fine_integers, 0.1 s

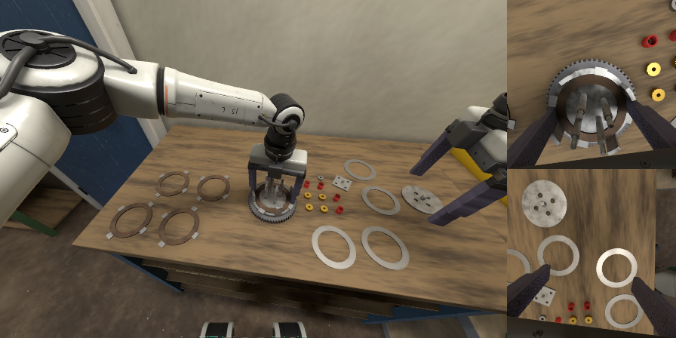R 373 -382 155, 0 0 -100, -94 35 0, 128. L 448 -59 40, 0 0 -100, -24 -97 0, 107. Base. Head 0 46. Camera 151 0 456, 70 0 -72, 0 -100 0
37310,-38212,15515,17936,-25779,-49,12800,44845,-5853,4017,31140,-3809,-3,10735,0,0,0,-5,7989

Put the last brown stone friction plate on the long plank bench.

37300,-38210,15519,17935,-25780,-49,12800,44858,-5864,6686,31138,-3813,3,9748,-2,-2,0,-5,7965
